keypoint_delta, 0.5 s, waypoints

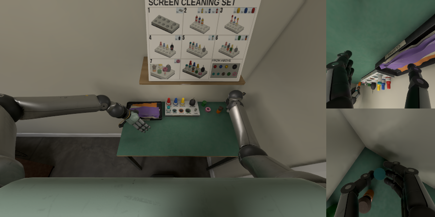R 523 716 523, 41 86 30, 59 0 -81, 21, tips 0 -21 145, 23 15 146, 0 18 147, -23 14 146. L -149 691 389, 39 89 23, -52 1 85, 126, tips 0 75 145, 23 -74 147, 0 -74 147, -23 -74 147. Base. Head 0 54. Camera 784, 0 81 58, 100 0 0

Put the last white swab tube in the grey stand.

R482469463498500495484500524t500505499i500499500m500495498r500500499 L500500500t500500500i500500500m500501500r500500500 B500500500
